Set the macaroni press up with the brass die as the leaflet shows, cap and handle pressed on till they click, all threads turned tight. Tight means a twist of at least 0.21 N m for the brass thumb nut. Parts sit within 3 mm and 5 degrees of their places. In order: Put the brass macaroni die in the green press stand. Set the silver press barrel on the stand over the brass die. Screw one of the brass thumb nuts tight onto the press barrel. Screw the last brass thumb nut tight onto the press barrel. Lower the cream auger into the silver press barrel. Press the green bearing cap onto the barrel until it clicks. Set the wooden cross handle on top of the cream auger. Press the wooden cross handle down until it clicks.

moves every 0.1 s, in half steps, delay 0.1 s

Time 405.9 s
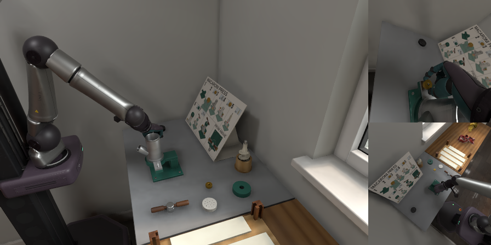C530 R455651462500600500535500594003t501534624i528560626m506545569r491541563l478540557e386537431

Rt512508498i493490496
Rt513509497
Rt513510497i493490496
Rt513512496i494489495
Rt512513496
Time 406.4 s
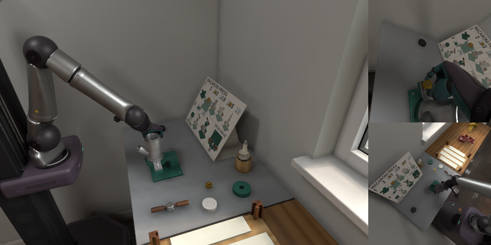C530 R455651462500600500535500594009t506530624i523563626m506545569r491541563l478540557e386537431

Rt510514496i497487496
Rt504499500i497501500
Rt502496500i498504500
Rt500495500i500504500
Rt496497500i505502500
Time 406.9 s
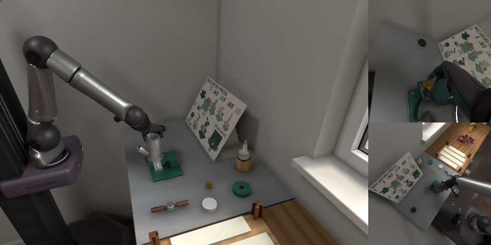C530 R455651462500600500535500594014t514527624i515568626m506545569r491541563l478540557e386537431

Rt489501500i510499500
Rt485506500i514494500
Rt486508500i512493500
Rt495509499i506492499
Rt505512499i498489498
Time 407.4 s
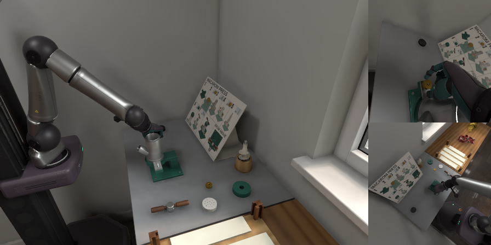C530 R455651462500600500535500594012t499528625i529565626m506545569r491541563l478540557e386537431

Rt511514498i493486496
Rt512508499i493489497
hold
Rt512507499i494491497
Rt511509498i494490496
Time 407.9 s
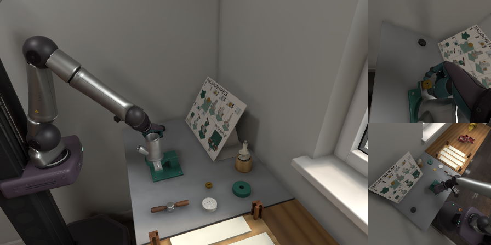C530 R455650462500600500535500594004t503533624i528560626m506545569r491541563l478540557e386537431

Rt512509497i494490495
Rt512510496i494490495
Rt512511496i494489496
Rt511512496i494488496
Rt510513496
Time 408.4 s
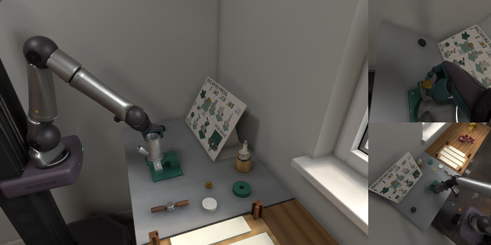C530 R455651462500600500535500594009t509530624i521564626m506545569r491541563l478540557e386537431

Rt503499500i496501500
Rt501496500i498504500
Rt500494500i499505500
Rt498496500i502504500
Rt492499500i508501500
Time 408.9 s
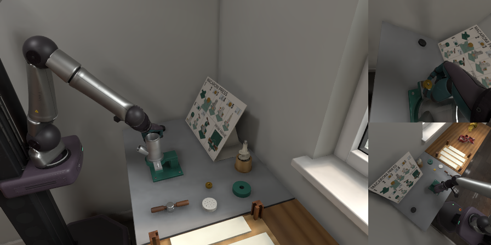C530 R455651462500600500535500594015t514526624i515568626m506545569r491541563l478540557e386537431

Rt486504500i513496500
Rt485508500i514493500
Rt491509500i509492500
Rt501511500i501490499
Rt509513499i494487497
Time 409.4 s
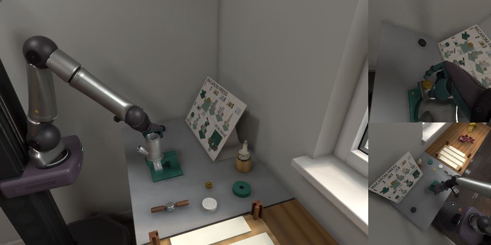C530 R455651462500600500535500594009t498530624i531564626m506545569r491541563l478540557e386537431

Rt511513498i492486496
Rt511507499i494491497
Rt512507499
Ri495491496
Rt512508498i494491496
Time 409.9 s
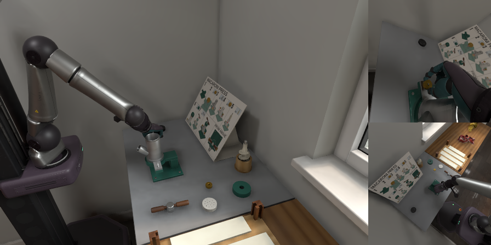C530 R455651462500600500535500594003t502534624i527559626m506545569r491541563l478540557e386537431

Rt512509497i493491496
Rt513510496i493490496
Rt512512496i494489496
Rt511513496
Ri498487496
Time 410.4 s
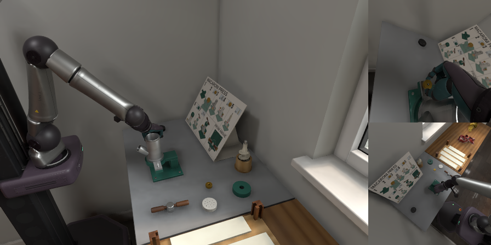C530 R455651462500600500535500594010t511529624i518564626m506545569r491541563l478540557e386537431

Rt503498500i498502500
Rt501495500i499505500
Rt499495500
Rt494497500i506503500
Rt488502500i512499500
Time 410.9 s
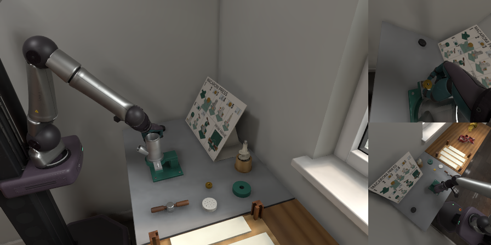C530 R455651462500600500535500594017t514524625i515569626m506545569r491541563l478540557e386537431

Rt485506500i515494500
Rt488509499i511492499
Rt496510499i503491499
Rt505512499i496488498
Rt511513499i493486497
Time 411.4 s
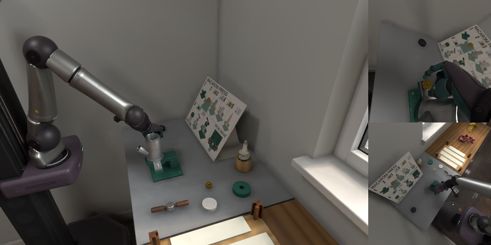C530 R455651462500600500535500594006t498532624i531562625m506545569r491541563l478540557e386537431

Rt512508500i494490497
hold
Rt512507498i494491496
Rt512508498i493491496
Rt513508497i493491496
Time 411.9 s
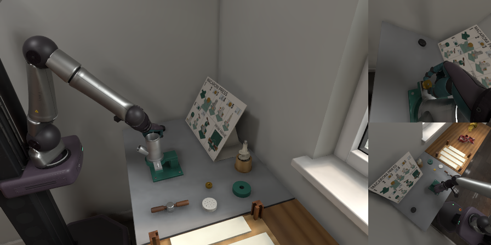C530 R455650462500600500535500594004t503534624i527560626m506545569r491541563l478540557e386537431

Rt513510497i493490496
Rt513511496i494489496
Rt512513496
Ri497487496
Rt504499500i497501500
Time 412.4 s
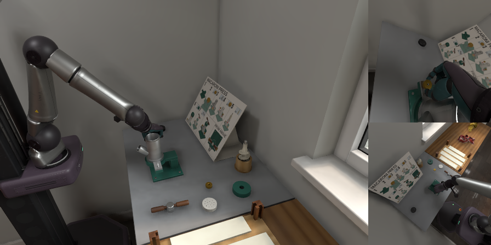C530 R455651462500600500535500594011t511528624i517565626m506545569r491541563l478540557e386537431

Rt502496500i498504500
Rt502495500i500505500
Rt497497499i503503499
Rt490500500i509500500
Rt485505500i514495500
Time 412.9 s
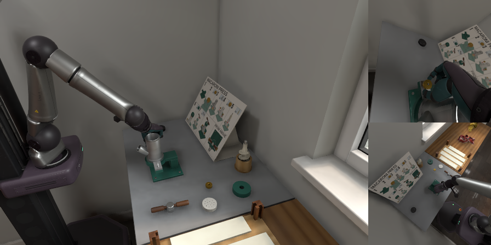C530 R455651462500600500535500594018t513524624i517570626m506545569r491541563l478540557e386537431

Rt486508500i514493500
Rt493509499i507492499
Rt503511499i499490498
Rt509513499i493486497
Rt511513499i493486497
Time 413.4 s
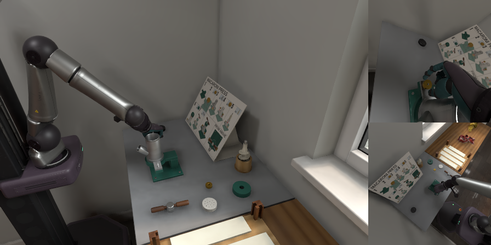C530 R455651462500600500535500594004t499533624i531561625m506545569r491541563l478540557e386537431

Rt511508499i494490497
Rt512508499
Rt512508498i493491496
Rt512509498
Rt513510497i493490496
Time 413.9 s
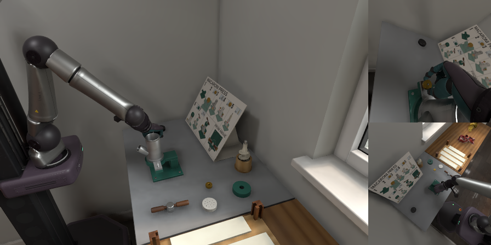C530 R455650462500600500535500594005t502533624i527560626m506545569r491541563l478540557e386537431

Rt514511496i494489495
Ri494488495
Rt512513496
Ri498486496
Rt502497500i498502500
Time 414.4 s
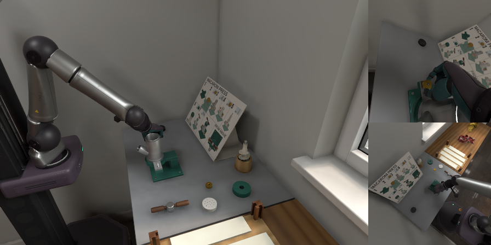C530 R455651462500600500535500594011t514529624i516565626m506545569r491541563l478540557e386537431

Rt500494500i499505500
Rt498495500i502505500
Rt493498500i507502500
Rt486503500i512497500
Rt484507500i514493500
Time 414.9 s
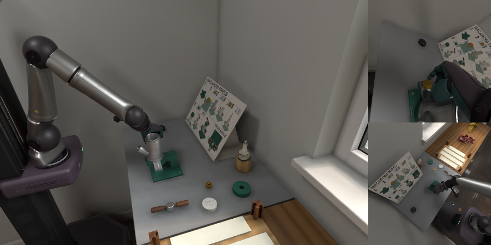C530 R455651462500600500535500594018t511524624i520570626m506545569r491541563l478540557e386537431

Rt489509500i510492500
Rt499510499i502491499
Rt508513499i495488497
Rt511514498i492486496
Rt511507499i494490497
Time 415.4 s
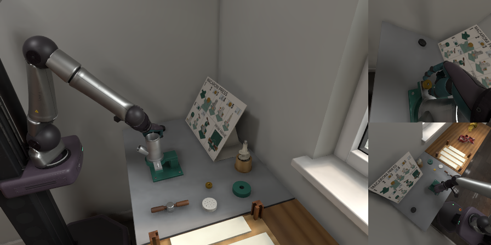C530 R455651462500600500535500594001t500535624i530559625m506545569r491541563l478540557e386537431

Rt512507499i495491497
Ri495491497
Rt512508498i494491496
Rt512509497i493491496
Rt512510496i493490495
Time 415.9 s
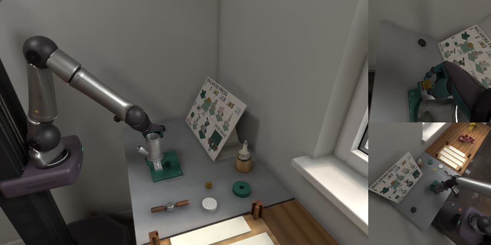C530 R455650462500600500535500594005t504533624i526561626m506545569r491541563l478540557e386537431

Rt512511496i494489496
Rt511513496i496488496
Ri498487496
Rt503498500i497502500
Rt502495500i499505500
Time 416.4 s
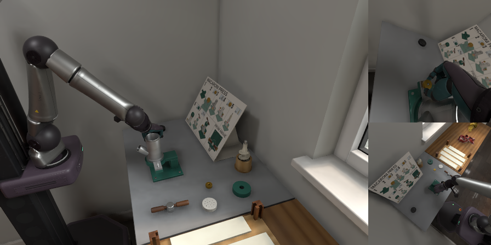C530 R455651462500600500535500594010t513529624i516565626m506545569r491541563l478540557e386537431

Rt501494500i500505500
Rt496497500i505503500
Rt488501500i510499500
Rt484506500i514495500
Rt486508500i512493500
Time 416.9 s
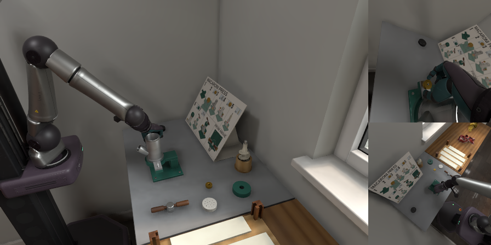C530 R455651462500600500535500594018t510524624i520569626m506545569r491541563l478540557e386537431

Rt495509499i506491499
Rt505512499i498489498
Rt511514498i493486496
Rt512508499i493490497
hold
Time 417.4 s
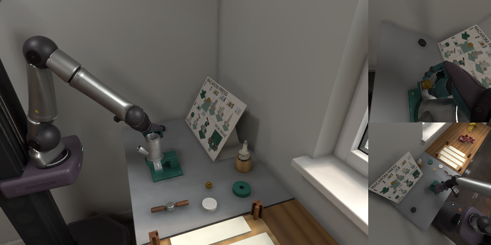C530 R455651462500600500535500594001t501536624i530558625m506545569r491541563l478540557e386537431

Rt511507499
Ri495491497
Rt511508498i494491496
Rt511509498
Rt512510497i495490496
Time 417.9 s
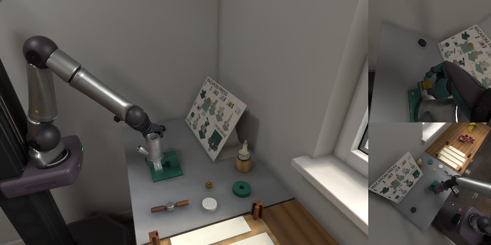C530 R455650462500600500535500594005t503533624i526561626m506545569r491541563l478540557e386537431

Ri496490496
Ri496489496
Rt502498500i498502500
Rt500496500i500504500
Rt499495500i502505500
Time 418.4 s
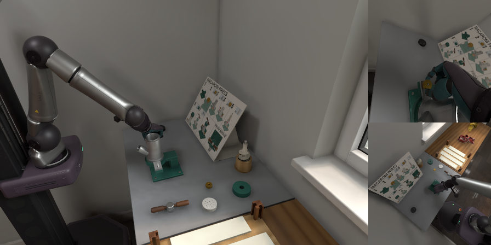C530 R455651462500600500535500594011t508529624i521565626m506545569r491541563l478540557e386537431

Rt497497500i503503500
Rt494500500i505500500
Rt492504500i508496500
Rt492506500i508494500
Rt495507500i504493500
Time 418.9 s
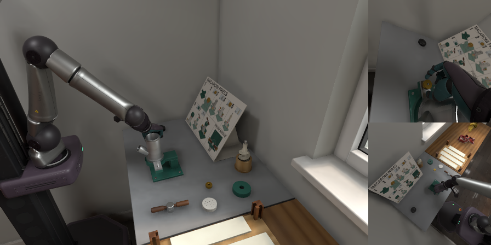C530 R455651462500600500535500594013t501527624i529566626m506545569r491541563l478540557e386537431

Rt502509500i498491499
Rt509513499i493488497
Rt512513498i493487496
Rt512507499i495491497
hold
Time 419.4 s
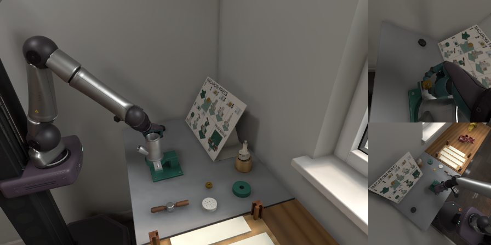C530 R455651462500600500535500594000t500536624i529558626m506545569r491541563l478540557e386537431

Ri495491497
hold
hold
Ri496491497
hold
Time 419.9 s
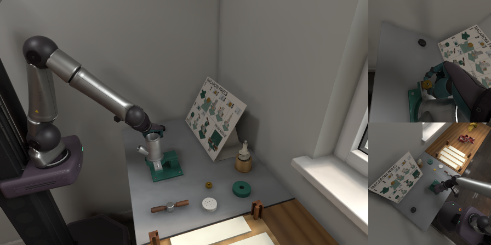C530 R455651462500600500535500594003t503534624i527560626m506545569r491541563l478540557e386537431

hold
hold
Rt505509498
Rt500502499i501498498
Rt495497500i503503500
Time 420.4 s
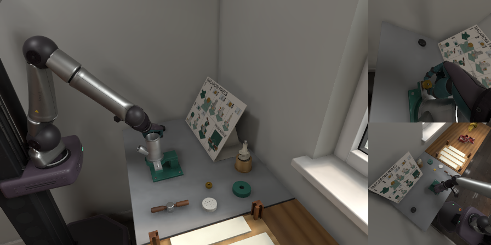C530 R455651462500600500535500594004t502533624i527560626m506545569r491541563l478540557e386537431

Rt497495500i503505500
Rt502493500i497507500
Rt509493500i491507500
Rt513494500i487506500
Rt499500500i501500500
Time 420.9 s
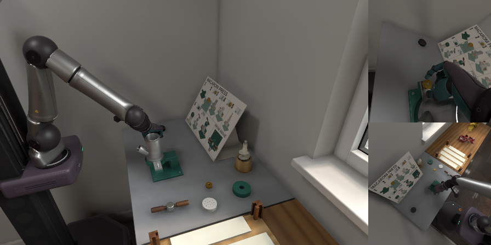C530 R455651462500600500535500594017t508525624i521569626m506545569r491541563l478540557e386537431

Rt501500500i499500500m500499502r500500501
Rt506499500i497501500m500499505r500499503l500499503
Rt509498500
Rt506508500i494497500
Rt502506500i498495500
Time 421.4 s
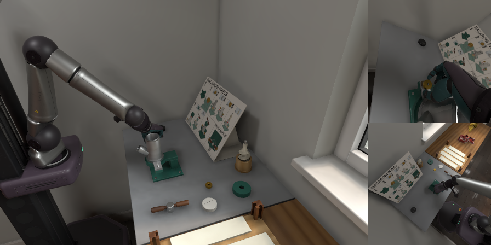C530 R455651462500600500535500594016t514525625i516570626m506543574r491540565l478539559e386537431

Rt501506500i499494500l501500500
Rt500500499i500493499
Rt500504499i500495499
R498500500t501510497i501491497m500500498r499500499l500500499
Rt502516496i502486496m500500497r499500497l500500497
Rt502517495i502485495m500500497
Rm500500497r500500497
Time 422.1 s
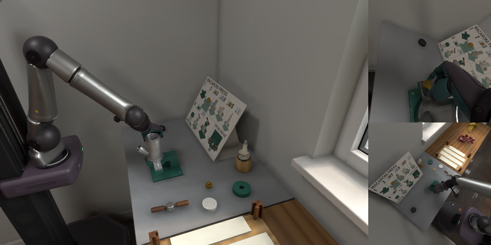C530 R455651462500600500535500594010t515529624i515565626m506544572r490540564l479539558e386537431

Rm500500497r500500497l501501498
Rt501515496m500500497l501501498
Rm500500497r500500497l501501498
Rm500500497r500501497l500500498
hold
Rm500500497r500501498l500500498
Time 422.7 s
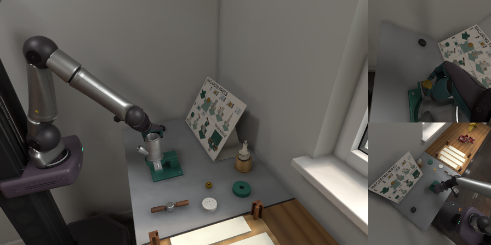C530 R455651462500600500535500594010t515529624i515565625m506544567r490540559l479541554e386537431

hold
hold
Rm500501498r500501499l500501499
hold
hold
Rr500501499l500501499
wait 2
Rt501510497i502490497m500500501r500499501l500499501
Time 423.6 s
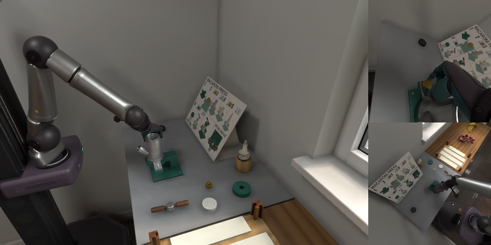C530 R455651462500600500535500594010t515529624i515565625m506545563r490543556l478542551e386537431

Rt500497500i500503500m500500502r500499502l500499502
Rt499495500i501505500m500500503r500499503
Rt494497500i505503500r500500503l501500502
Rt488501500i511499500m500500502l501500502
Rt485506500i514494500m500500502r500500502
Rt489508500i511492500
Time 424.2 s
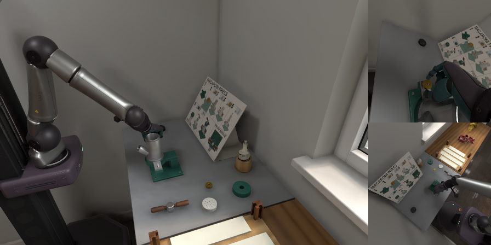C530 R455651462500600500535500594013t504527625i526567626m506545566r490541560l478541554e386537431

Rt497510500i503491499m500500502l500500501
Rt507513499i496488497r500500501
Rt512515498i493485495
Rt514509499i494489497l500499501
Ri494489497r500500501
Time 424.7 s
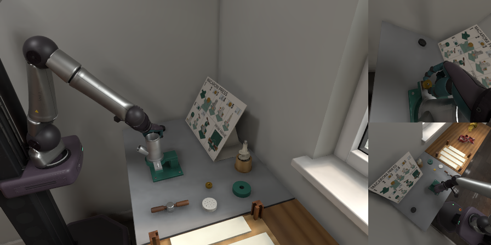C530 R455651462500600500535500594001t501536624i529558625m506545568r490541561l478541555e386537431

Rt513509498i493489496m500500501
Rt513510497i493489495
Ri493488495
Rt514513496i494488495
Ri494487495
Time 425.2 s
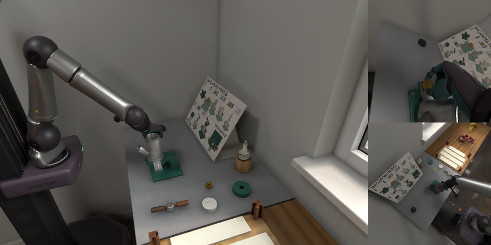C530 R455651462500600500535500594008t506531625i522562626m506545569r490541562l478540556e386537431

Rt512515495
Rt511516495i497485495
Rt504500499i497501499
Rt502497500i498504500
Rt501496500i500505500
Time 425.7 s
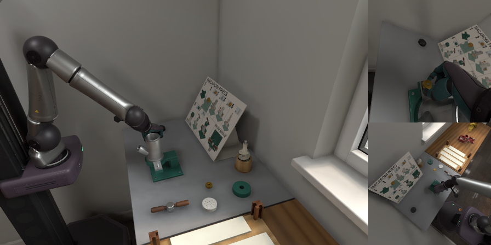C530 R455651462500600500535500594012t514528625i515566626m506545569r490541562l478540556e386537431

Rt497498500i503503500
Rt491500500i509500500
Rt486505500i513495500
Rt486508500i513492500
Rt493509499i507492499
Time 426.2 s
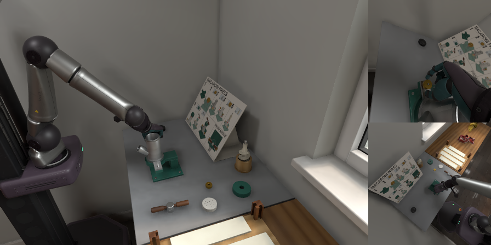C530 R455651462500600500535500594013t503527625i526567626m506545569r490541562l478540556e386537431

Rt503512499i499489498
Rt511514498i493486496
Rt512514498i492485495
Rt513509499i493489496
Rt513509499
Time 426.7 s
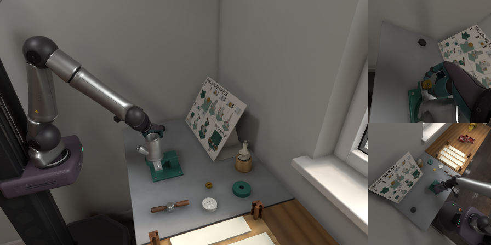C530 R455651462500600500535500594002t501535624i528559625m506545569r490541562l478540556e386537431

Rt514510498
Rt514511497i494489495
Rt515512496i494488495
Ri494487495
Rt513515495i495486495
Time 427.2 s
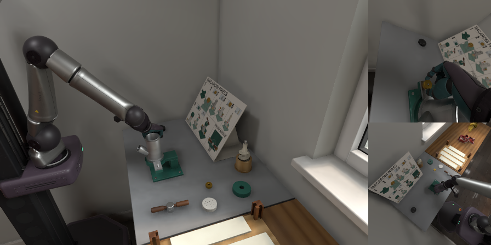C530 R455651462500600500535500594008t506530625i522563626m506545569r490541562l478540556e386537431

Rt512516495
Ri498485495
Rt504499500i498502500
Rt502496500i499504500
Rt499497500i501504500
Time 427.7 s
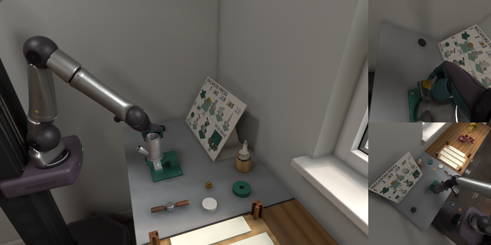C530 R455651462500600500535500594013t514527625i515566626m506545569r490541562l478540556e386537431

Rt494499499i507501499
Rt488503500i512497500
Rt485507500i514493500
Rt490508500i510492500
Rt499510499i502491498
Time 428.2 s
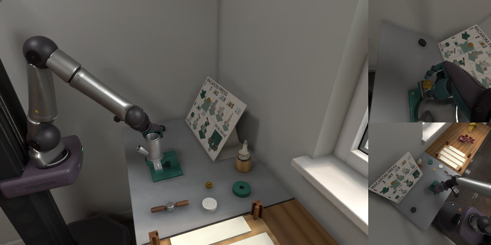C530 R455651462500600500535500594011t500529625i529564626m506545569r490541562l478540556e386537431

Rt509513499i495487497
Rt512515498i492485496
Rt514510499i493488496
Ri493489496
Rt514510498i493489495
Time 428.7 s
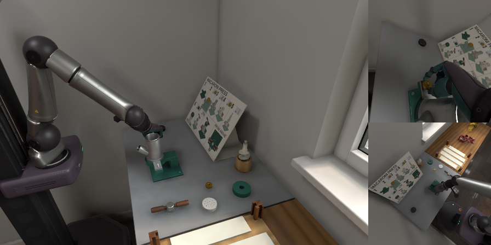C530 R455651462500600500535500594003t501534625i528559626m506545569r490541562l478540556e386537431

Rt513512497
Rt514513496i494488495
Ri494487495
Rt513515495i494486494
Ri495485495
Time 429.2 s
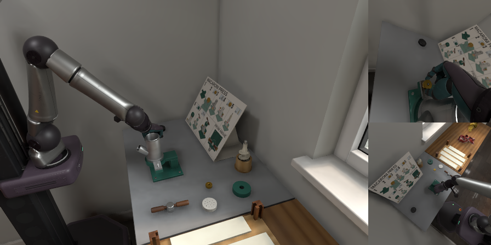C530 R455651462500600500535500594009t508530625i521564626m506545569r490541562l478540556e386537431

Rt511517495
Rt505499500i497501500
Rt504496500i499504500
Rt503496499i500504499
Rt497498499i504502499
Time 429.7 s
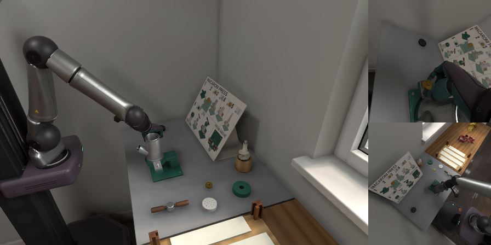C530 R455651462500600500535500594016t514526625i515568626m506545569r490541562l478540556e386537431

Rt490501500i510499500
Rt486506500i514495500
Rt487508500i512493500
Rt495510500i505491499
Rt505512499i497488498
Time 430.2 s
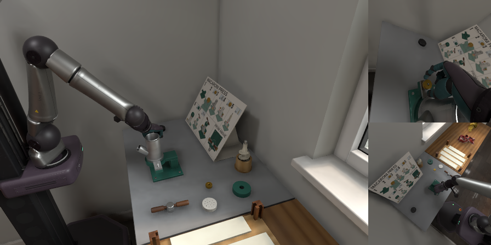C530 R455651462500600500535500594008t499531624i531563625m506545569r490541562l478540556e386537431

Rt511515498i492485496
Rt514510499i493488496
Ri494489496
Rt514509499i494489496
Rt514510498i493489496
